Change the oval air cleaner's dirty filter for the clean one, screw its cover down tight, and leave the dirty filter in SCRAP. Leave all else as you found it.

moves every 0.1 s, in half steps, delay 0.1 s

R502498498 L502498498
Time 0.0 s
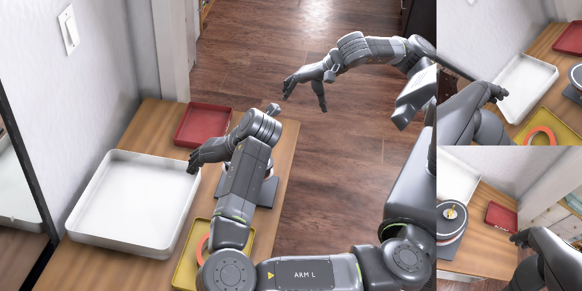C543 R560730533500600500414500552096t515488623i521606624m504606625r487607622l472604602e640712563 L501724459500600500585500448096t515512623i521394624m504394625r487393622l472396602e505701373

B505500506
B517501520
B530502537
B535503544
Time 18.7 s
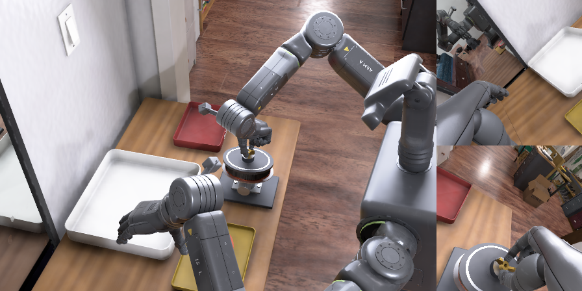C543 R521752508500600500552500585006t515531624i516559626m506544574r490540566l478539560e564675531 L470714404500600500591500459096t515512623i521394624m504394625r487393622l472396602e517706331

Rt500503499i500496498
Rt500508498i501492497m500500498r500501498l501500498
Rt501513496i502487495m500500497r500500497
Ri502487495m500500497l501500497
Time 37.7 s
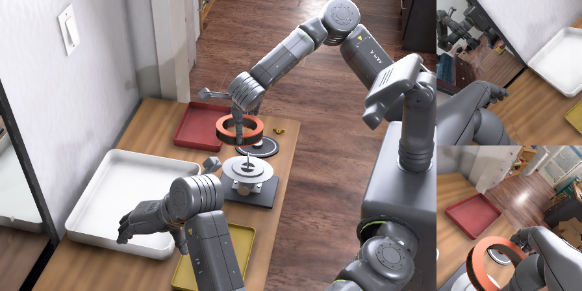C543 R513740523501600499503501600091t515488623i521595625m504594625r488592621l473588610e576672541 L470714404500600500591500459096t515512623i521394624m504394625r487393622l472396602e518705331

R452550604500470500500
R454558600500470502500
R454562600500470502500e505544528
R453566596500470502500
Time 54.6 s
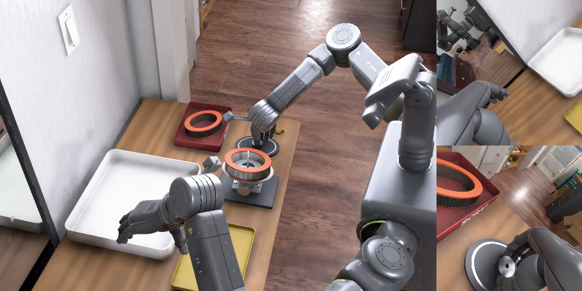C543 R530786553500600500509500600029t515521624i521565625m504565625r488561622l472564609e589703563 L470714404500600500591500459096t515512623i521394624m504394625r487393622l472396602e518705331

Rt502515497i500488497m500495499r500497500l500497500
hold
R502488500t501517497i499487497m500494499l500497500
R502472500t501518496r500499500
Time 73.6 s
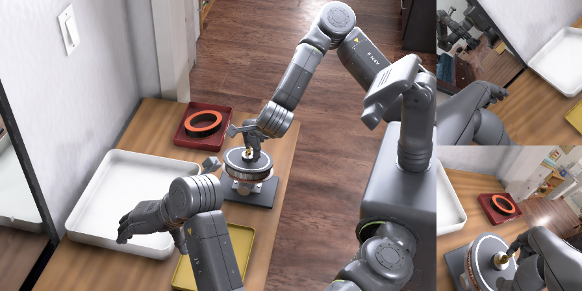C543 R524751506500600500469500595025t515519624i516575625m506543574r490540566l478539560e574675542 L470714404500600500591500459096t515512623i521394624m504394625r487393622l472396602e517705331

R523498457500484500500i499500500
R503498453500484500500i499497500
R482498461500484500500i500495500
R471498473500482500500
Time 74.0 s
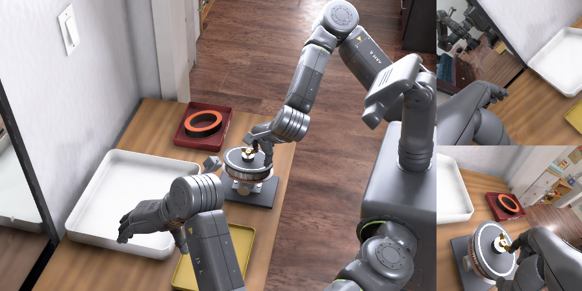C543 R529751500500600500458500591028t515519624i514580625m506543574r490540566l478539560e574673541 L471714404500600500591500459096t515512623i521394624m504394625r487393622l472396602e518705331

R462498493498482500500i501493500
R459500512498482500500e503504506
R467500533498484500500i501497500e519506523
R482500546500484500500
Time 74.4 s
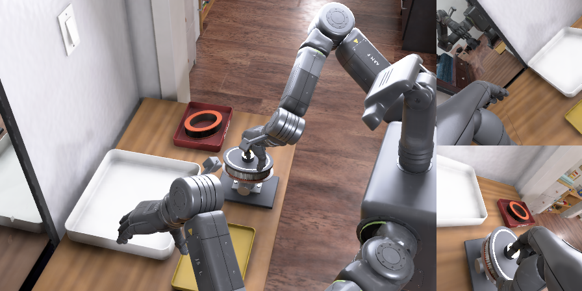C543 R522751497500600500448500586025t515518624i514572625m506543574r490540566l478539560e572674539 L471714404500600500591500459096t515512623i521394624m504394625r487393622l472396602e518705331

R504500552500484500500i501502501
R523500549500482502500i500504501
R539498535500482502500i500505501
R551498521500484500500i499506500
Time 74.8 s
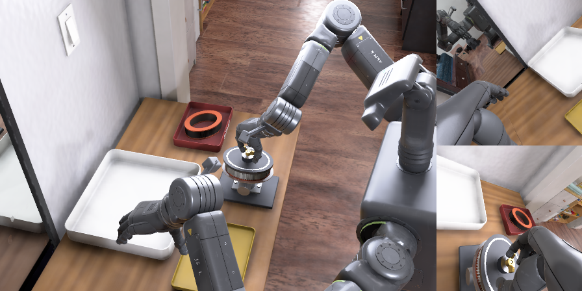C543 R521751505500600500439500579023t515519624i516570625m506543574r490540566l478539560e579676547 L470714404500600500591500459096t515512623i521394624m504394625r487393622l472396602e517705331

R555498500500484500500
R549498481500484500500
R534498463500484500500
R514500457500484500500i499496500
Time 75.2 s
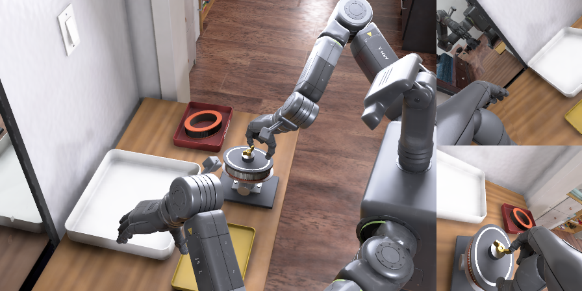C543 R530751506500600500430500572028t515519624i515579626m506543574r490540566l478539560e586676552 L471714404500600500591500459096t515512623i521394624m504394625r487393622l472396602e518705331

R492500459500482500500i500495500
R476498468500482500500i500494500e476496480
R463498485500482500500i501495499e486498488
R458498502500484500500i501496499
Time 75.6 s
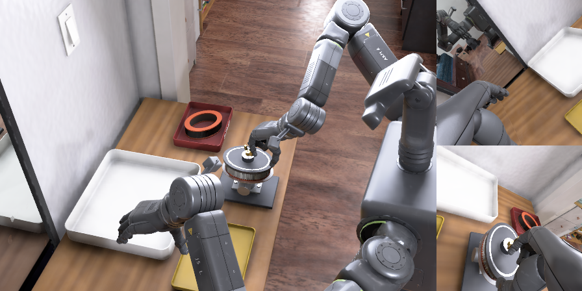C543 R529751499500600500423500564026t515518624i514576626m506543574r490540566l478539560e583675549 L471714404500600500591500459096t515512623i521394624m504394625r487393622l472396602e518705331

R462498523498484500500i501499500
R473498540498482500500
R493500552500482500500i500503501
R512500553500484500500i500505501
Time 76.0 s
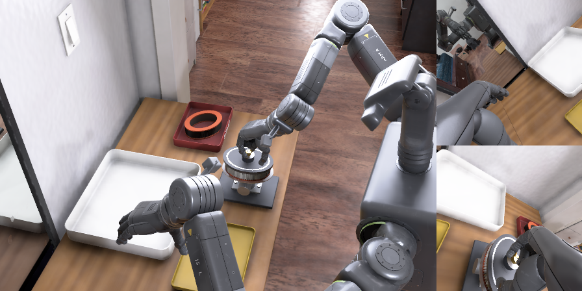C543 R522751501500600500416500555023t515518624i515570625m506543574r490540566l478539560e585677551 L470714404500600500591500459096t515512623i521394624m504394625r487393622l472396602e517706331

R530500543500484500500
R544498530500484500500i499506500
R553498511500484500500
R551498492500484500500
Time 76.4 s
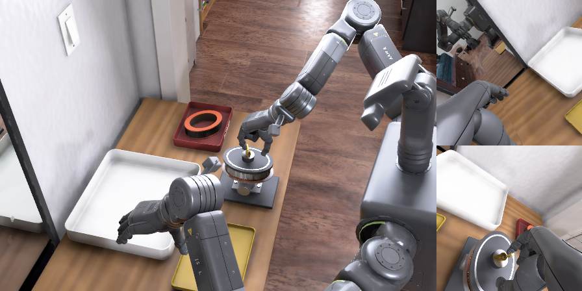C543 R525751509500600500411500545026t515519624i516577626m506543574r490540566l478539560e596681559 L470714404500600500591500459096t515512623i521394624m504394625r487393622l472396602e517706331

R540500472500484500500i499497500e515496505
R523500461500482500500i499495500e495490495
R502498457500482500500i500493500
R484498460500484500500i501492500
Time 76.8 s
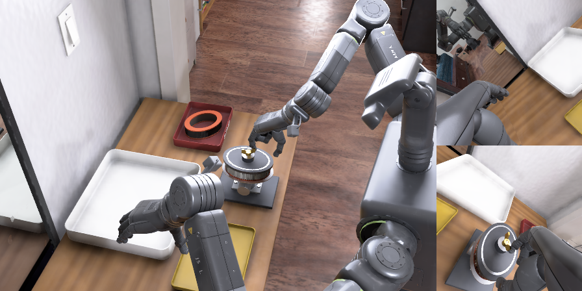C543 R533751506500600500406500535028t515518624i514580626m506543574r490540566l478539560e600681560 L471714405500600500591500459096t515512623i521394624m504394625r487393622l472396602e518705331

R467498476500484500500i502493499
R456500492500482500500
R458500516500482500500i501500500
R465498533498484500500i500503501
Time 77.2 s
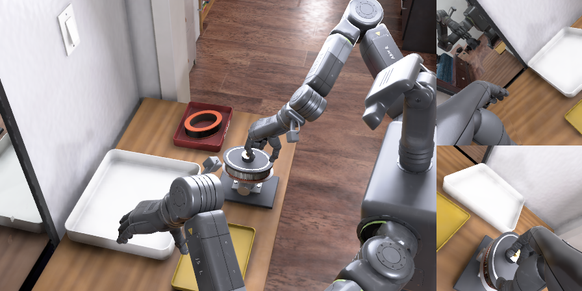C543 R528751501500600501403500524023t515518624i515570624m506543574r490540566l478539560e595681558 L471714404500600500591500459096t515512623i521394624m504394625r487393622l472396602e518705331

R481498548498484500500i500505501
R498498553500484502500
R521500549500484502500i499506500e561518523
R536498542500484500500
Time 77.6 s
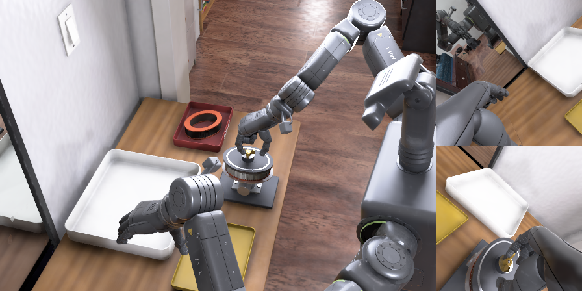C543 R523752508500600500401500513024t515519624i516571625m506543574r490540566l478539560e600684562 L470714404500600500591500459096t515512623i521394624m504394625r487393622l472396602e518705331

R549498521500484500500i498503500
R552498505500484500500
R542500484500484500500i499497500
R530498474500486500500i500494500
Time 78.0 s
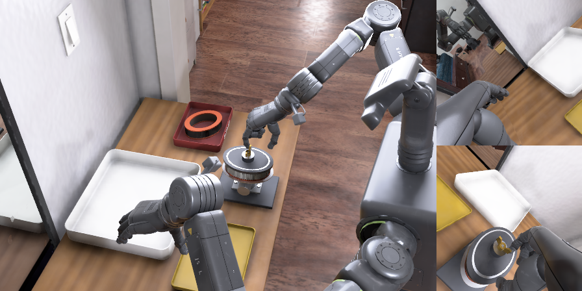C543 R530752513500600500400500502029t515519624i514581625m506543574r490540566l478539560e612688566 L470714404500600500591500459096t515512623i521394624m504394625r487393622l472396602e518705331

R515496469500488500500i501493500
R505494473500490500500i502492500
R501496482
hold
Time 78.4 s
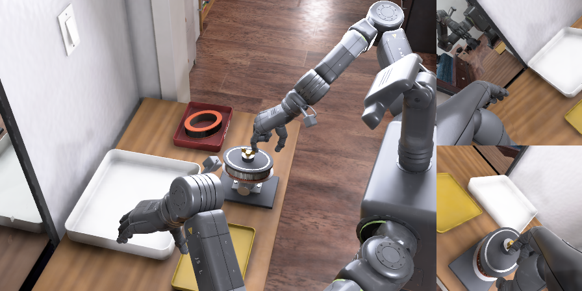C543 R533751508500600500400500494026t515518624i514576625m506543574r490540566l478539560e612688566 L470714405500600500591500459096t515512623i521394624m504394625r487393622l472396602e517705331

Ri501498500
Ri501500500
hold
Ri500502500
hold
R500498498i499503500
Ri499504500
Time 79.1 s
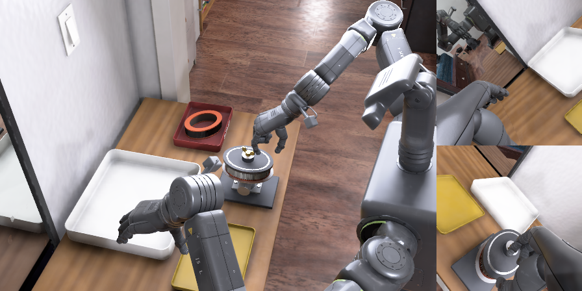C543 R533751507500600500400500493024t515519624i516572625m506543574r490540566l478539560e612688566 L471714404500600500591500459096t515512623i521394624m504394625r487393622l472396602e517705331

hold
Ri499505501
Ri499506501
Ri499507501
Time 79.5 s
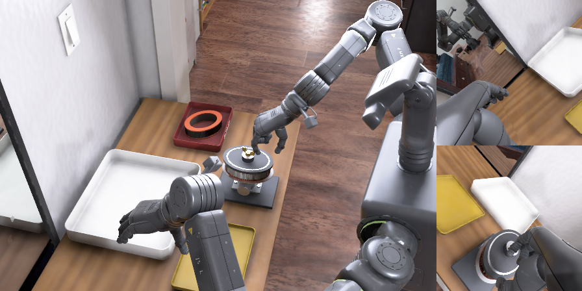C543 R533751507500600500400500493024t515519624i515572625m506543574r490540566l478539560e611687565 L471714404500600500591500459096t515512623i521394624m504394625r487393622l472396602e517705331

R492494503t500505500i500496500
R482484512t500510501i500495500
R463482511t500506501i500494500
R448486506t500504500i500496500e463482487
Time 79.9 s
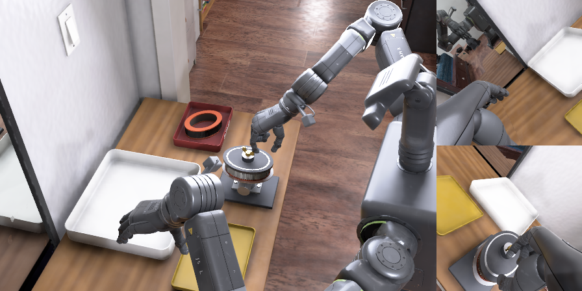C543 R531750508500600500400500493016t515525625i515569626m506543574r490540566l478539560e611687565 L471714404500600500591500459096t515512623i521394624m504394625r487393622l472396602e517705331

R447496498t500502499i500496499e452484484
R456502494t501508498i501494498m500500499r500500498l500501498e459486485
R475508495t501512497i501488497m500500497r500500497l501500497e472498493
R491512498t500499501i500502501m500501501r500499500l501500500
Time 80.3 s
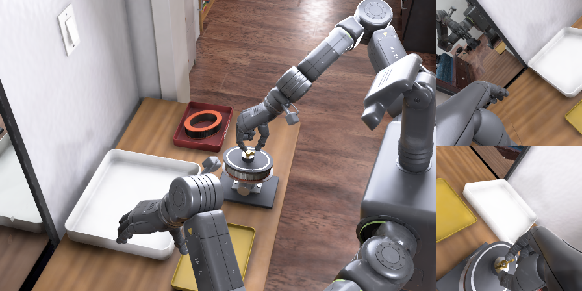C543 R521749507500600500400500493006t515531623i516561624m506543573r490540565l478539559e604684563 L470714404500600500591500459096t515512623i521394624m504394625r487393622l472396602e517705331

R500512500t500498501i500503501m500500501r500500501
R502512502t500495502i499507502m500500502r500500502
R502508502500508500500
R502502500500526500500t500499500
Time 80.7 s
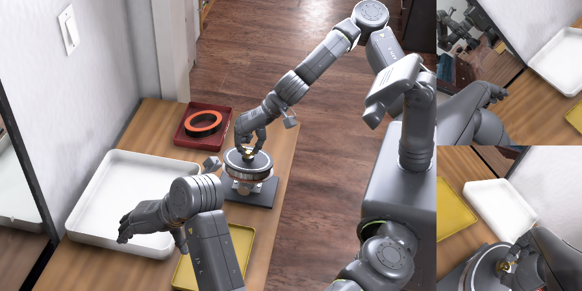C543 R521752507500600500400500493010t515529625i516563625m506543574r490540566l479539559e601685563 L470714404500600500591500459096t515512623i521394624m504394625r487393622l472396602e518705331

R502498500500544500500
R502496500500558500500
R502498500500566500500e452472470
R502498500500568500500
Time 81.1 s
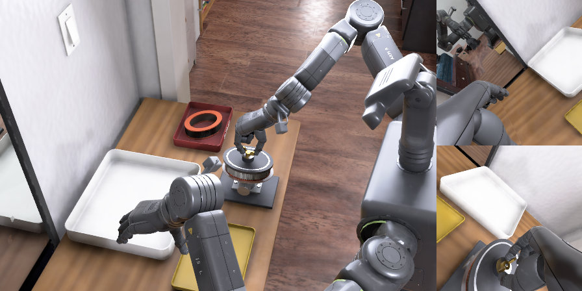C543 R521752508500600500403500522011t514528624i515564626m506543574r490540566l479539559e597684561 L471714404500600500591500459096t515512623i521394624m504394625r487393622l472396602e518705331

R500498500500568500500
R500498500500568500500t502501500
R502498500500568500500i500501500
R502498500502568500500t503501500e443478454
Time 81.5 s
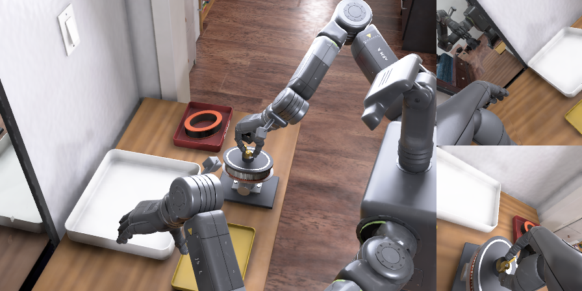C543 R520752508500600500422500562011t513528624i515564626m506543574r490540566l479539559e587679554 L470714404500600500591500459096t515512623i521394624m504394625r487393622l472396602e517706331

R502498500502568498500
R500498502500570498500t503501500i499501499
R500498502500570500500
R502498502500568500500t503501500
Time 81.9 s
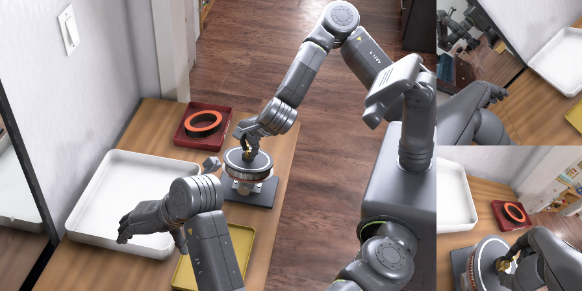C543 R520752507500600500457500590011t514528624i515565625m506543574r490540566l479539559e577676545 L470714404500600500591500459096t515512623i521394624m504394625r487393622l472396602e518705331

R502498502500568500500e460498459
R502498502500568500500t501505499i500498500
R502498502500568500500t500509498i501493499m500500497r500500497l500500498
R502498502500568500500t501507498i501495499l500500497e471498465
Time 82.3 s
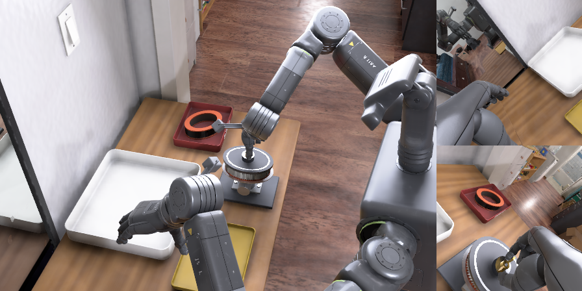C543 R520752508500600500500500600011t514529624i515565625m506543574r490540566l479539559e569676538 L470714404500600500591500459096t515512623i521394624m504394625r487393622l472396602e517706331

R503498504500568500500t502507499i501494499m500500497r500500497e477488462
R504498501500568500500t502505499m500500497r500500497l501500497
R502498502500568500500t502503499i500498499m500500497r500500497
R502500502498568500500t502501500i500498500m500500497l500501498
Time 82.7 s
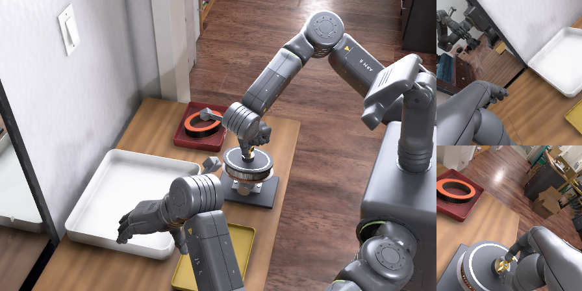C543 R520752508500600500544500590006t514532624i516563625m507543570r490540562l479539556e565675532 L470714404500600500591500459096t515512623i521394624m504394625r487393622l472396602e517705331

R502498502498568500500r500501499
R504498501500566500500e489512494
R504498501500566500500t501501500i499499500m500500501l500500501
R504498501500568500500t501500500i499500500r499501501
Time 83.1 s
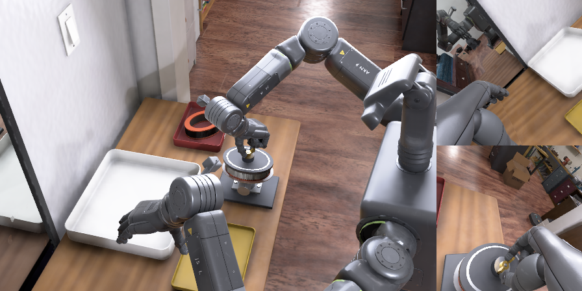C543 R520752508500600500578500562007t514531624i516562625m507543567r490541560l479540554e562678531 L470714404500600500591500459096t515512623i521394624m504394625r487393622l472396602e518705331

R504500501498568500500m500500502r499500502l500500502
R504500501500568500500t502500500i499501500m500500502r500500502
R504498499500558500500m500500502
R502498500500542500500t503500500m500500502r500500501l501500501
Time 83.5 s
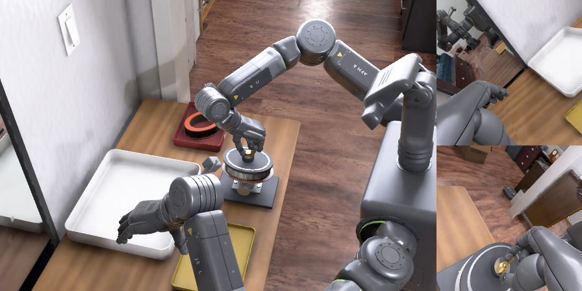C543 R521752508500600501597500523008t512530624i516562625m507543570r490541562l478540556e561681532 L470714404500600500591500459096t515512623i521394624m504394625r487393622l472396602e518705331

R502498500498530500500r500500501e503500504
R502498500498524500500m500500502r500500501l500499501
R504498499500522500500r500500501
R504500499500522500500l500500501
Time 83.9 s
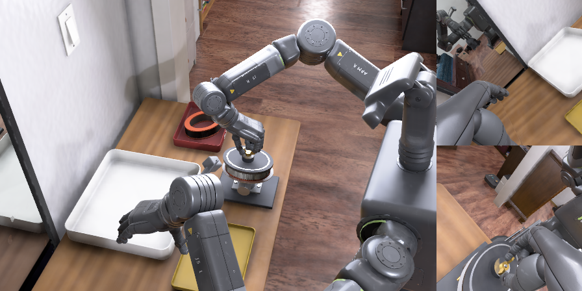C543 R521752508500600500600500502009t512529624i516562625m507543572r490541563l479539557e562681533 L470714404500600500591500459096t515512623i521394624m504394625r487393622l472396602e518705331

R502498500500518500500
Ri499502500r500500501
hold
R502498502500498500500
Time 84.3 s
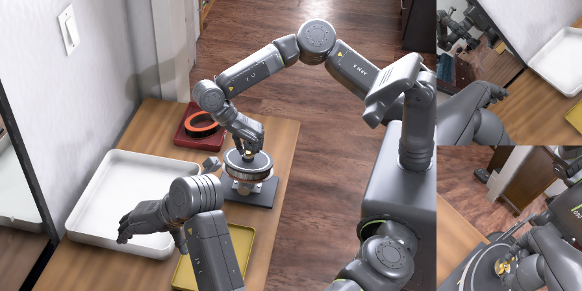C543 R521752508501600500600499492009t511529624i516562625m507543572r490541564l479539558e562682534 L470714404500600500591500459096t515512623i521394624m504394625r487393622l472396602e518705331

hold
hold
hold
R504498499
R504494499500492500500t504500500
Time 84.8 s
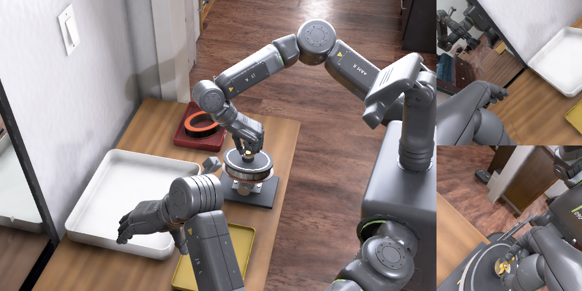C543 R521752508501600501600499493009t511529624i516563625m507543572r490541565l479540558e562682534 L470714404500600500591500459096t515512623i521394624m504394625r487393622l472396602e518705331

R502488500500476500500m499500501l500500501
R502480500500464500500t504499500i499503500m499500502r500500501
R502470500500460500500i499502500
R502472502500446500500
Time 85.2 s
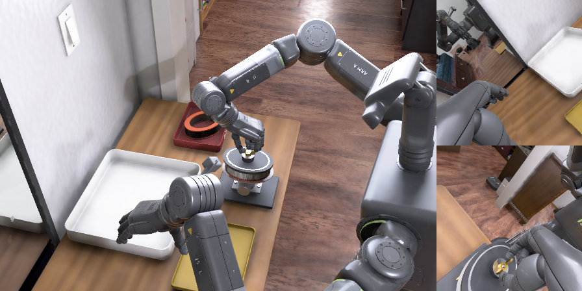C543 R521750508501600501600499509011t514528624i515565625m506543574r490541565l478539559e562681532 L470714404500600500591500459096t515512623i521394624m504394625r487393622l472396602e518705331

R502484502498420500500
R502494502498398500500e502480487
R502498500500388500500
R502498500500388500500e517466495
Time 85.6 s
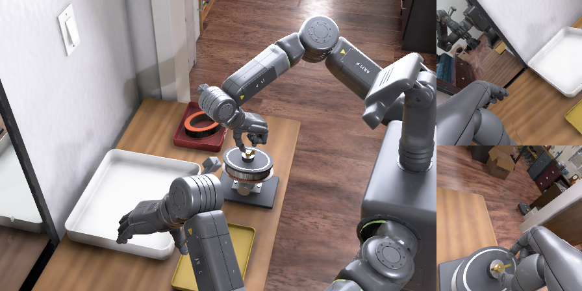C543 R520747508501600500581499559011t515528624i515565625m506543574r490541566l478539559e562678531 L470714404500600500591500459096t515512623i521394624m504394625r487393622l472396602e518705331

R502498500500388500500e530454498
R502498500500390500500
R502498500500390500500e543470525
R502498500498388500500e550494550
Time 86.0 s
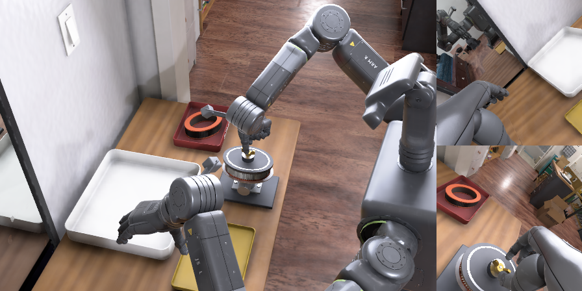C543 R520747508501600501520499598011t515528624i515565625m506543574r490541566l478539559e567670531 L470714404500600500591500459096t515512623i521394624m504394625r487393622l472396602e518705331

R502498502500388500500
R504498499500388500500
R504498499500390500500
R504496499498390500500
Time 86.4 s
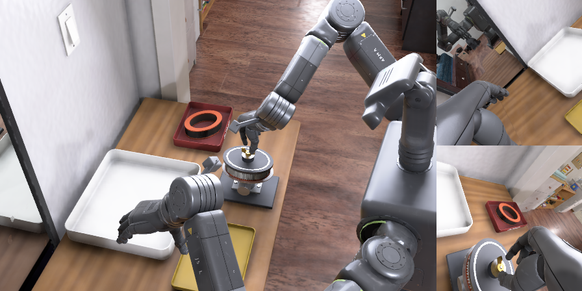C543 R520747508501600501448500586011t515528624i515565625m506543574r490541566l478539559e578670542 L470714404500600500591500459096t515512623i521394624m504394625r487393622l472396602e518705331

R504498501498388500500e589536575
R504498501498390500500
R504500501500390500500
R502498502500398500500
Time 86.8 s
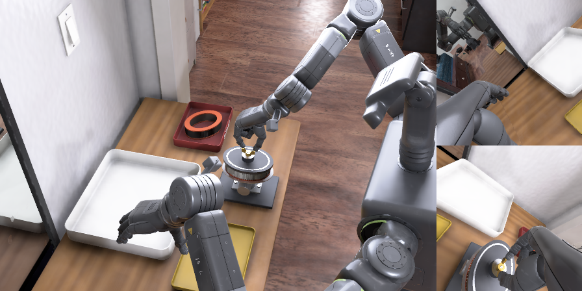C543 R521747507501600500404501529011t515528624i515565625m506543574r490541566l478539559e594676556 L471714404500600500591500459096t515512623i521394624m504394625r487393622l472396602e518705331

R502498502498404500500e553540535
R500498502498412500500
R502508502498438502500
R502518502
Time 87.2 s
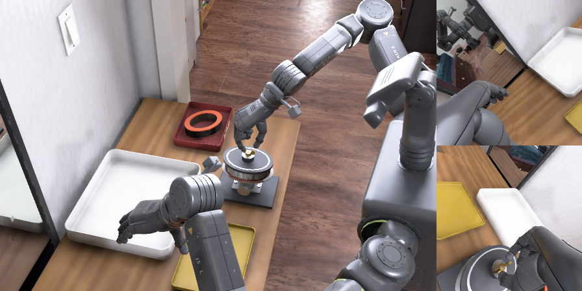C543 R521747507501600501405501468011t515528624i515565625m506543574r490541566l478539559e604684563 L470714404500600500591500459096t515512623i521394624m504394625r487393622l472396602e518705331

R504526501500492500500
R502522502
R502514500
hold
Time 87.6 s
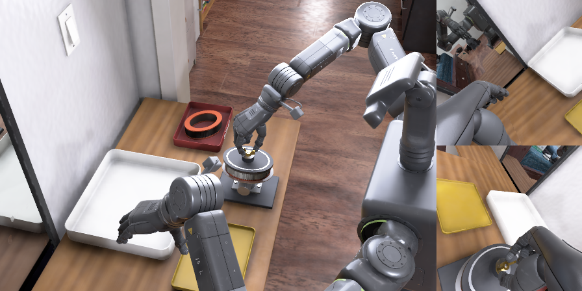C543 R521752508501600501408501461011t515528624i515565625m506543574r490541566l478539559e604688564 L470714404500600500591500459096t515512623i521394624m504394625r487393622l472396602e518705331

hold
Ri501500500
hold
R502498502500506500500
R502500502500520500500i499501500e497486494
R502500500500534500500
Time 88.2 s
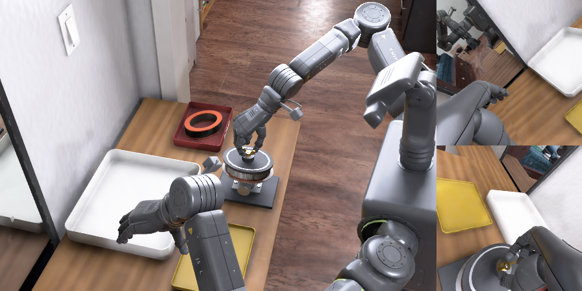C543 R521752508501600501407501463011t515528624i516565625m506543574r490541566l478539559e604688564 L470714404500600500591500459096t515512623i521394624m504394625r487393622l472396602e518705331

R502498500500540500500
R502500498500542500500
R500500500500542502500
R500498500500542502500
